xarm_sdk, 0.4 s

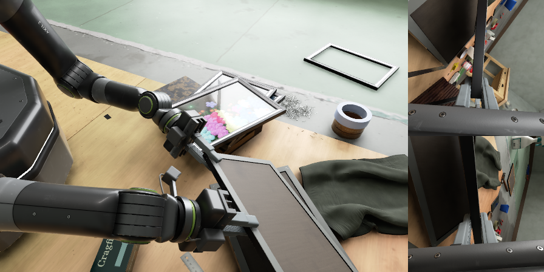R 727 167 183, 64 56 -53, 34 41 85, 15. L 601 276 179, 93 -27 -24, 34 42 84, 15. Camera 771 -75 647, -34 62 -70, 88 48 0
right.set_servo_cartesian([726.8, 167.0, 183.2, 121.8, 4.2, 134.0])
right.set_gripper_position(117)
left.set_servo_cartesian([600.8, 275.6, 179.3, 106.0, 28.9, 81.7])
left.set_gripper_position(114)

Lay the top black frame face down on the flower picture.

right.set_servo_cartesian([716.5, 172.4, 199.9, 120.0, 3.0, 134.9])
right.set_gripper_position(102)
left.set_servo_cartesian([589.8, 282.0, 195.7, 105.3, 26.3, 81.4])
left.set_gripper_position(0)
